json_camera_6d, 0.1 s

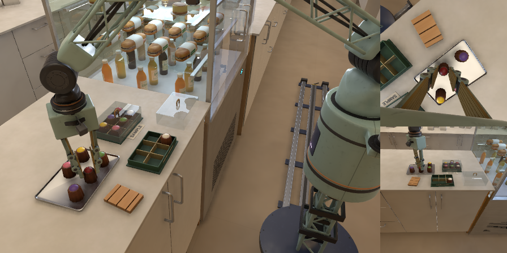R -329 132 959, -1 79 61, -89 27 -36, 36. Base. Camera 748, 1 -79 -61
{"arm": {"position": [-0.329, 0.132, 0.959], "rotation": [0.451, 0.544, -0.708, -0.892, 0.270, -0.361], "gripper": 0.036}, "base": [0.000, 0.000, 0.000]}

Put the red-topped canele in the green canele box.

{"arm": {"position": [-0.329, 0.128, 0.956], "rotation": [0.451, 0.544, -0.708, -0.892, 0.269, -0.362], "gripper": 0.035}, "base": [0.000, 0.000, 0.000]}
